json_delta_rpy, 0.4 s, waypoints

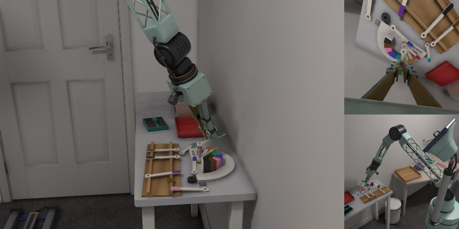R 936 242 111, 38 19 -91, -45 89 0, 10. Base. Camera 723 -995 649, 6 93 -35, 100 -8 -2

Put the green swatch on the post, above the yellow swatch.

{"arm": {"position": {"x": 0.6, "y": 0.3, "z": -5.4}, "rotation": {"roll": 0.2, "pitch": -0.5, "yaw": -0.5}, "grip": 0.04}, "base": {"forward": 0.0, "left": 0.1, "turn_left": 0.0}}
